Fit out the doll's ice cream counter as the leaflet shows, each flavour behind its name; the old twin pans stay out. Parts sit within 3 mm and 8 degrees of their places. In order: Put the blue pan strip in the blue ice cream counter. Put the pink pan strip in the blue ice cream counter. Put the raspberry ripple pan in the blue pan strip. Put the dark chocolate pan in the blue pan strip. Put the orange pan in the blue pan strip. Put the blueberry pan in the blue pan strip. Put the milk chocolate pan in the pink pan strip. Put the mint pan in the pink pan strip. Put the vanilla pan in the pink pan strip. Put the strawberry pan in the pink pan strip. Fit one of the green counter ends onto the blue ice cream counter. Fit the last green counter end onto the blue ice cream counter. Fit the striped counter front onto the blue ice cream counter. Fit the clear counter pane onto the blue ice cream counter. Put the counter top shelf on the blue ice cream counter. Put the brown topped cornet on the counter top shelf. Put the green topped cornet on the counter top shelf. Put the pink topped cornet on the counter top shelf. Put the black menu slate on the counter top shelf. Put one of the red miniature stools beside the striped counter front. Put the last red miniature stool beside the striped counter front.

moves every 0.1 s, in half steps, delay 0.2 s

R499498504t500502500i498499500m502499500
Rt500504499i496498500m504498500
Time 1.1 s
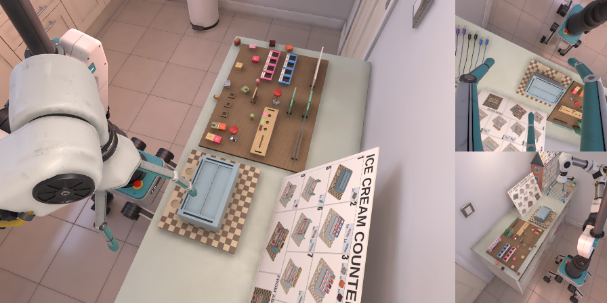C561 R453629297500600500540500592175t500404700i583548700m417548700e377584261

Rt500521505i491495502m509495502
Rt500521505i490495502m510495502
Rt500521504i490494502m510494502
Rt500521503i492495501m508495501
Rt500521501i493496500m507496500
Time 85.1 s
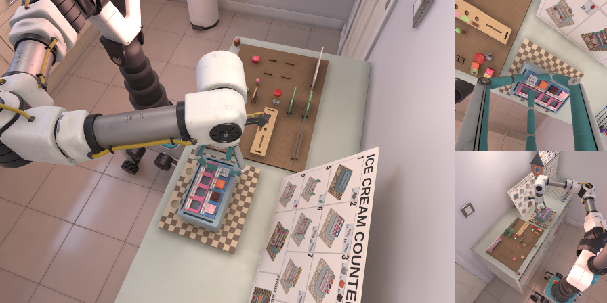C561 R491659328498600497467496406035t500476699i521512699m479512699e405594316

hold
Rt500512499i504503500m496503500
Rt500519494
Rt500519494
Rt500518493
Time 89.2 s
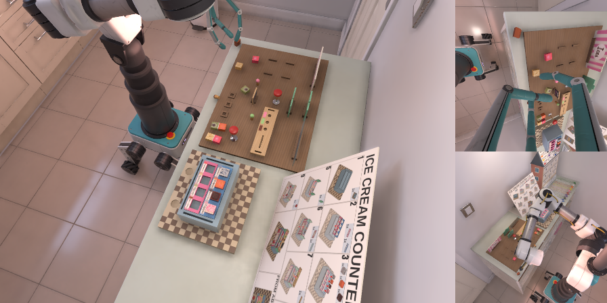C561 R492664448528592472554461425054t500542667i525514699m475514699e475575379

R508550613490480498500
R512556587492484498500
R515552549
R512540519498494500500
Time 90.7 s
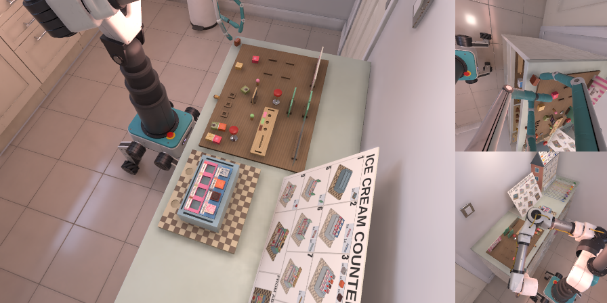C561 R496679473534589469565454440054t500542667i525514699m475514699e483584414

R509524490500498500500
R511528490500498500500
R508524492
R505518495
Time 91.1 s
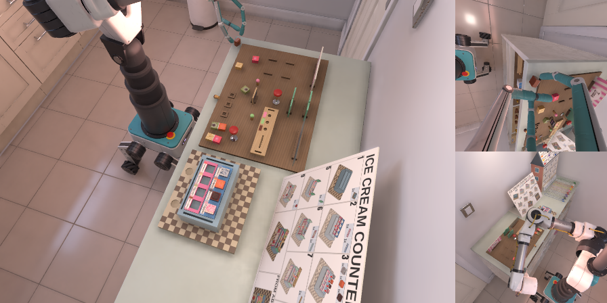C561 R498683472534589469566454441054t500542667i525514699m475514699e484585412

R503510497
hold
hold
hold
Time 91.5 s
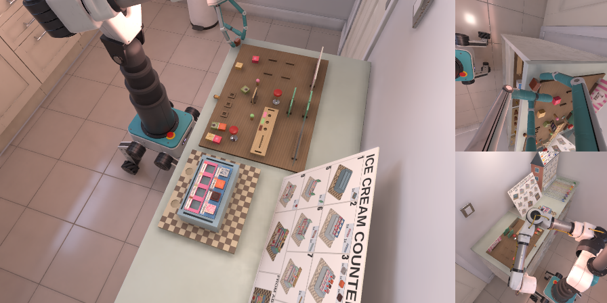C561 R499686471534589470566454441054t500542667i525514699m475514699e484587412

Ri498499501m502499501
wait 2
Ri498499501m502499501
Ri498499501m502498501
Ri498498500m503498500
Ri497498500m504498500
Ri496498499m504498499
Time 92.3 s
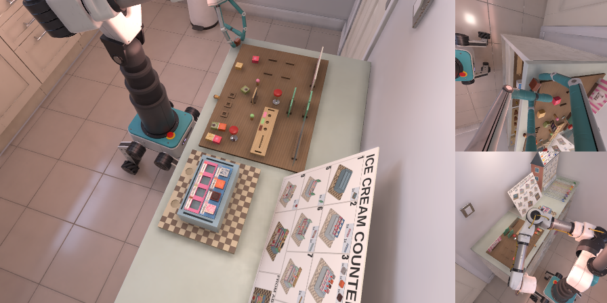C561 R499686471534589470566454441050t500542667i522513701m478513701e484587412

Ri497498500m504498499
Ri497498500m504498499
Ri497498500m503498500
Ri496498500m503498500
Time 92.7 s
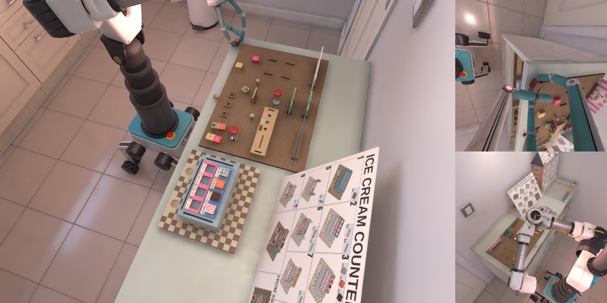C561 R499686471534589470566454441043t500542667i518510700m483510700e484587412

hold
R498496501i495499499m503499500
R498490501i494498498m504499499
R498482501500502498500i494499498m505499499
R500478500508510494500i494499499m506499499
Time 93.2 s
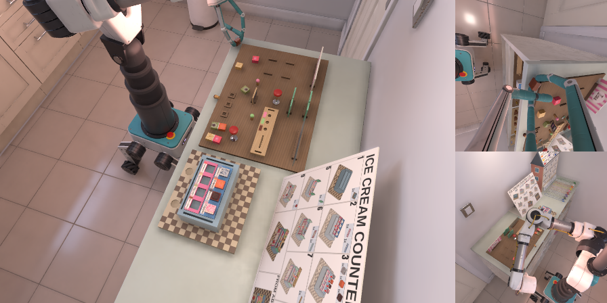C561 R499685471534589470566454441040t500542667i516509701m484508701e484586412

R500478498515518489500i494500499m507500498
R501478494520526486500
R502480492522528485500
R502480492525530483500
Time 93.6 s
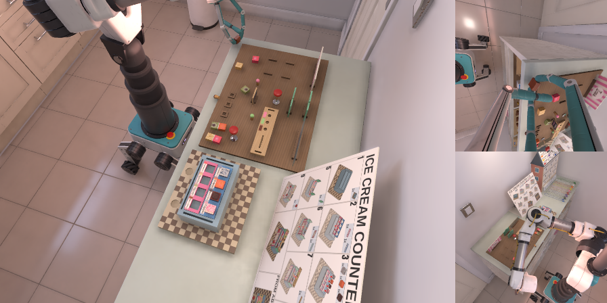C561 R499682471536589472560455434039t500542667i516509701m484509701e484585408

R504484493527532484500
R504484491528534484500
R506486491530536485500
R507488489532536485500
